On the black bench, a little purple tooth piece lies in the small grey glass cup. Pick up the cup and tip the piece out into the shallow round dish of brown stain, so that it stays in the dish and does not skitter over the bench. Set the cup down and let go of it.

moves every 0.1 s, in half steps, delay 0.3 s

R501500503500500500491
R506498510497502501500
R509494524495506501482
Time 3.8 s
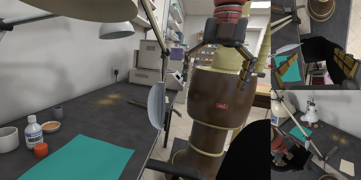C516 R558521352500600499593499462132e605392423

R514486543492512502500
R517476563486518504477
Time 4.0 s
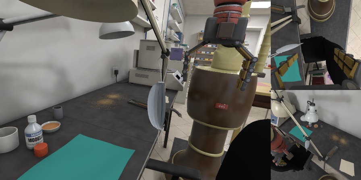C516 R558521352500600499592499462132e605392424

R517470579481524501500
R513468593478528499484
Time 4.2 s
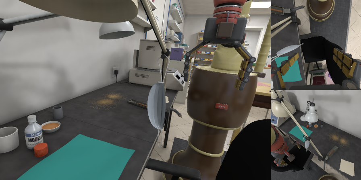C516 R559520356500600497591499458121e607389428

R502470596477532496500
R494474594478532494486
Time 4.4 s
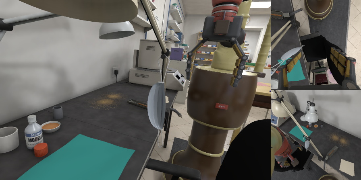C516 R561517364498599490587497451105e611384437

R486480589478532490500
R477484584479530488485
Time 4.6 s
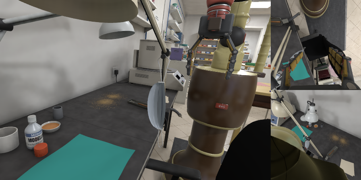C516 R562514373497598482581492443096e615380447

R467488581480530486500
R462492575482530483500
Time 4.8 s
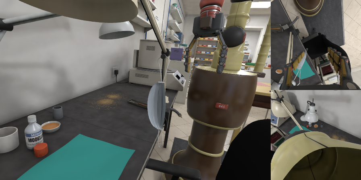C516 R560511382498597474574484435088e619377455

R456496569483532481500
R450500563483532481500
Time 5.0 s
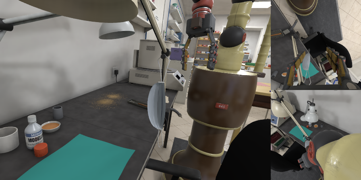C516 R557510390499594467566476429078e620377461

R445502559483532481500
R441506554484530479500
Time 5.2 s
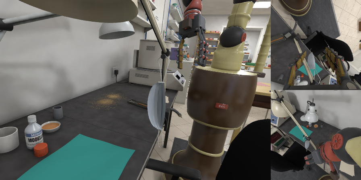C516 R553509397502592461556467424078e619377464

R439510550487530479500
R435514545487530479500
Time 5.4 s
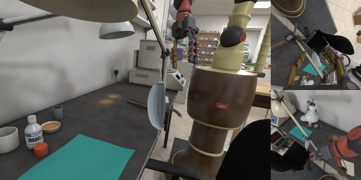C516 R547509403503589454545458421078e616378466

R432514542487530479500
R431518539487530479500
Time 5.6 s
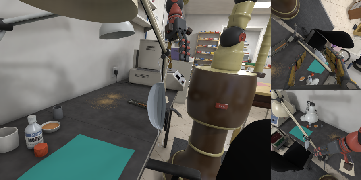C516 R541510408505586449533451420078e610380467

R428520533487532479500
R427522530488532477500
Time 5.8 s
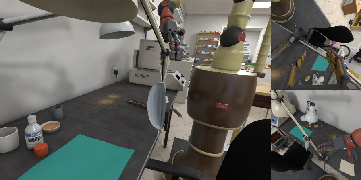C516 R534511412506583445521445419078e603382468

R425524526488530477500
R426526524488530477500
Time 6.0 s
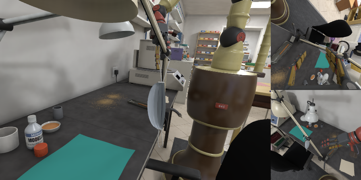C516 R526513416506580440507440421078e596385470

R424528521488530477500
R423528518488530477500
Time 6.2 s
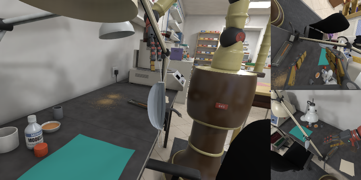C516 R519515419507577436494436423078e588389471

R422530515488530477500
R421532512486532476500
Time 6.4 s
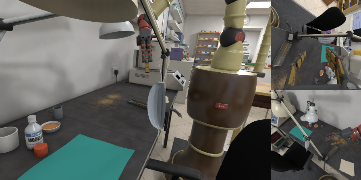C516 R509518421506572431477434428078e580394473

R421532510485532478500
R423536506487530479500
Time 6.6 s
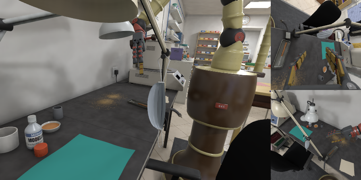C516 R503521422506570429467434433078e572399475

R422536503488530477500
R420536502486530476500
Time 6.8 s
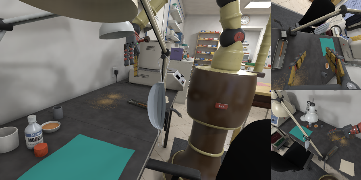C516 R494524423504566425455434440078e566405477

R421538501486530476500
R423540497485530478500
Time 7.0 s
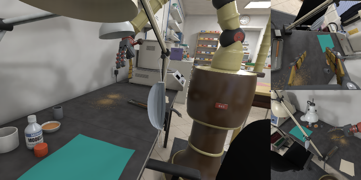C516 R486527424502562422444436448078e559412478

R425540494485530478500
R426540492485532478500
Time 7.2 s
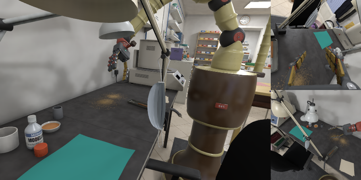C516 R478531424499558419433439457078e553419479

R426542492485530478500
R427542490483530477500
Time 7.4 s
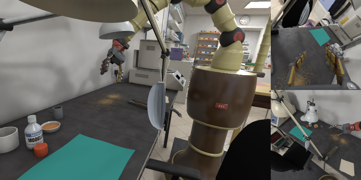C516 R470535423496554416424443467078e548426480

R431544488483530477500
R433540484483530477500
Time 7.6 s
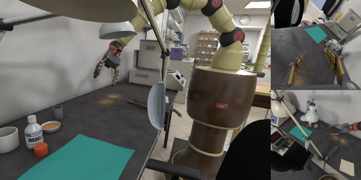C516 R462539423492550414417449478078e544434480

R438540483482530478500
R441540482481530477500
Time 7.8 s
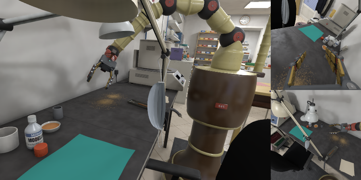C516 R455544422488546412411456489078e540442481

R445542480481528477500
R447540479481528477500
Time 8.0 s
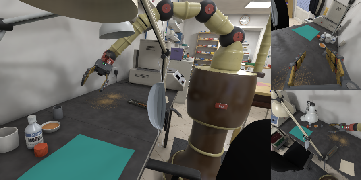C516 R448548420484542411407463500078e538449480

R455540479478528478500
R462536478478528478500
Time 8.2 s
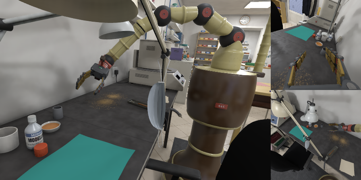C516 R442552418479538410405472510078e535457480

R471532479480524479500
R480526479482522483500
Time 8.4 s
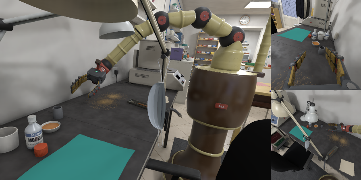C516 R437556416474533409404481521078e534464479

R488520484486518488500
R495512488491512492500
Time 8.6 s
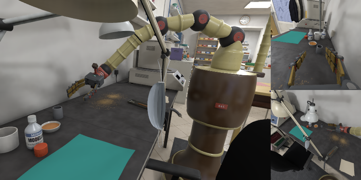C516 R434559414469529409405490529078e533470477

R497506494493508496500
R502506497497504498500
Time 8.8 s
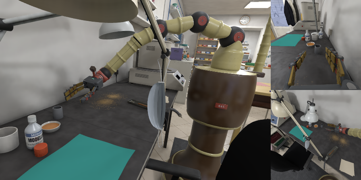C516 R432562412464525410407498537078e533473476

R503502499
hold
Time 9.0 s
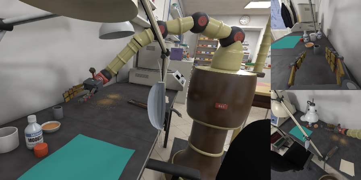C516 R432562412463524410408500538078e533474476

hold
hold
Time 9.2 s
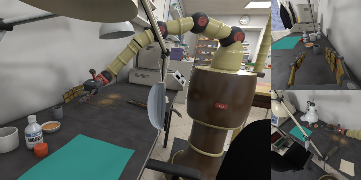C516 R432563412462524411408500539078e533474475

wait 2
R504498500
hold
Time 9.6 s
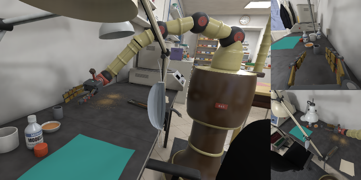C516 R432563412462524411408500539078e533474475

hold
hold
R495504493
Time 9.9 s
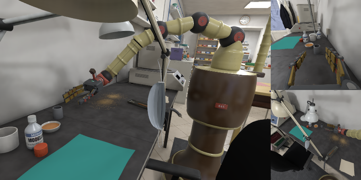C516 R432562412462524411408500539078e533474475

R489508482
R482516464
R476518454500500500495
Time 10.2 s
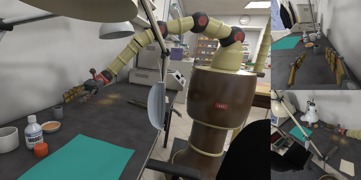C516 R431563411462524411408500539078e533474475

R475518447
R478514450500502500487
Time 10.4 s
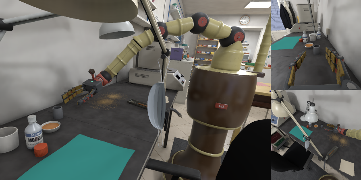C516 R430564409463524410408500539078e533478473

R483510458
R487508467499502502460
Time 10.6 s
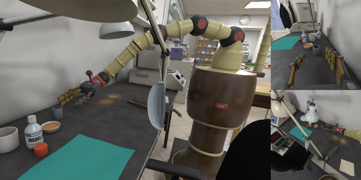C516 R427566404463524410408500538078e532483470

R491506476499500502460
R495506481500500500465
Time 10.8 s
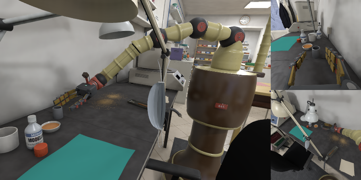C516 R425567399463524410408501538072e533487468

hold
R502500497
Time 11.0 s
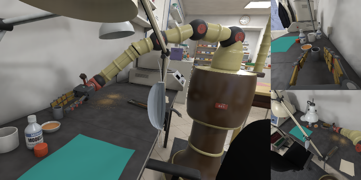C516 R424568396463524410408500538056e533490466

hold
hold
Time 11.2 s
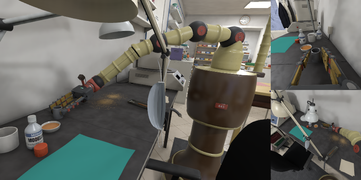C516 R423568394463524410408500538038e533491465

R502486501501500503500
R502474501503498506500
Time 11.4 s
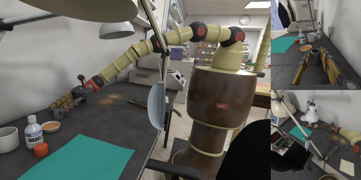C516 R423568394463524410408500538037e533491465

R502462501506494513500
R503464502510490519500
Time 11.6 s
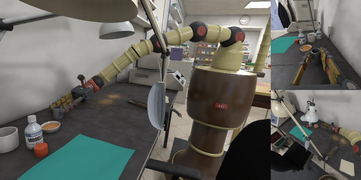C516 R423568394463524410408500538037e533490465

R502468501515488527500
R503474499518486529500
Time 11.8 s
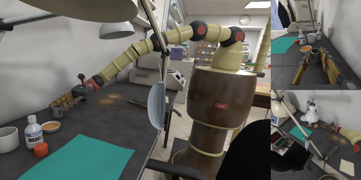C516 R423565394463524411407497538037e533487465

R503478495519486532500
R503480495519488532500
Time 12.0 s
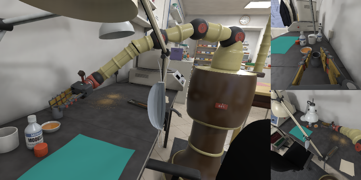C516 R423561394464525410407486533037e532484466

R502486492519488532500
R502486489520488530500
